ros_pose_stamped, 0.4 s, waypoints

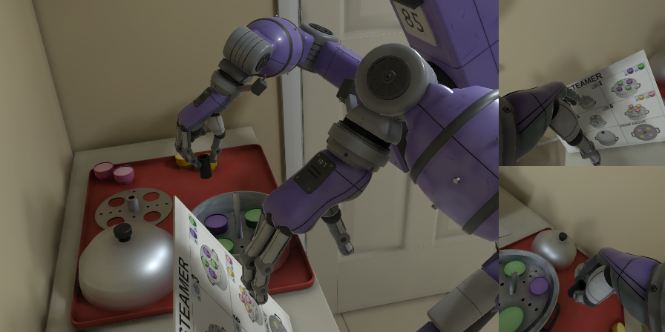R 477 -338 154, 0 -1 -100, 99 -17 1, 16, tips 15 31 124, 24 61 125, 7 62 125, -10 42 56. L 520 143 275, 0 0 -100, -100 0 0, 96, tips 15 12 123, 21 -106 124, 4 -106 125, -13 -107 122. Base. Camera 738 577 693, -31 -80 -51, -91 40 -7
right_pose: {position: {x: 0.4766, y: -0.3380, z: 0.1539}, orientation: {x: 0.764, y: 0.645, z: -0.002, w: 0.005}}
right_gripper: {position: 0.0158}
right_thumb: {thumb_x: 0.0150, thumb_y: 0.0307, thumb_z: 0.1239}
right_index: {index_x: 0.0242, index_y: 0.0610, index_z: 0.1255}
right_middle: {middle_x: 0.0066, middle_y: 0.0619, middle_z: 0.1254}
right_ring: {ring_x: -0.0101, ring_y: 0.0422, ring_z: 0.0561}
left_pose: {position: {x: 0.5198, y: 0.1429, z: 0.2749}, orientation: {x: -0.707, y: 0.707, z: 0.000, w: 0.000}}
left_gripper: {position: 0.0960}
left_thumb: {thumb_x: 0.0151, thumb_y: 0.0121, thumb_z: 0.1231}
left_index: {index_x: 0.0211, index_y: -0.1061, index_z: 0.1241}
left_middle: {middle_x: 0.0040, middle_y: -0.1062, middle_z: 0.1253}
left_ring: {ring_x: -0.0125, ring_y: -0.1069, ring_z: 0.1215}
base: {forward: 0.0000, left: 0.0000, turn_left: 0.000}

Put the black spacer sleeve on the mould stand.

right_pose: {position: {x: 0.4609, y: -0.2217, z: 0.1859}, orientation: {x: 0.675, y: 0.738, z: -0.001, w: 0.003}}
right_gripper: {position: 0.0012}
right_thumb: {thumb_x: 0.0159, thumb_y: 0.0419, thumb_z: 0.1206}
right_index: {index_x: 0.0228, index_y: 0.0546, index_z: 0.1237}
right_middle: {middle_x: 0.0064, middle_y: 0.0563, middle_z: 0.1233}
right_ring: {ring_x: -0.0100, ring_y: 0.0423, ring_z: 0.0559}
left_pose: {position: {x: 0.5197, y: 0.1431, z: 0.2750}, orientation: {x: -0.707, y: 0.707, z: 0.000, w: 0.000}}
left_index: {index_x: 0.0212, index_y: -0.1070, index_z: 0.1235}
base: {forward: 0.0001, left: 0.0000, turn_left: 0.000}
